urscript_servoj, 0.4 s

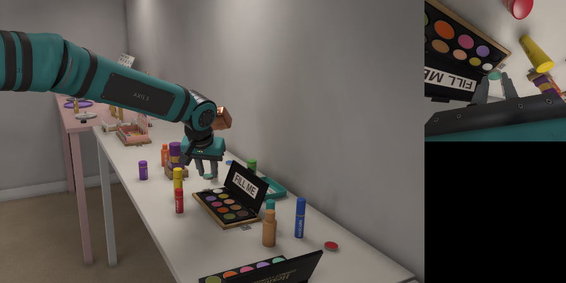R joints -5 4 108 16 44 -36, 763 100 83, 39 23 -89, -51 86 -1, 29. Camera 79 -654 492, 65 70 -30, 73 -68 0
servoj([-0.0795, 0.0755, 1.8809, 0.2825, 0.7749, -0.6197])
rq_move(188)

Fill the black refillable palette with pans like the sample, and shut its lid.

servoj([-0.0940, 0.0847, 1.9196, 0.2853, 0.7230, -0.6069])
rq_move(192)
